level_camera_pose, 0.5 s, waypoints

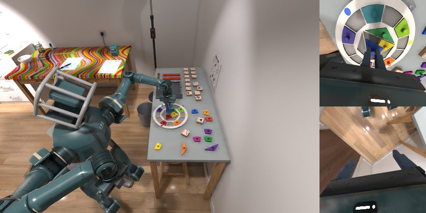R -197 684 250, 0 100 0, 53 0 85, 110. L 26 896 896, 4 100 -9, 93 -7 -36, 12. Base. Camera 967, -3 70 71, 100 4 0
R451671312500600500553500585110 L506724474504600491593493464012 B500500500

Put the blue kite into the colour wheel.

L507730477504600492596493473000
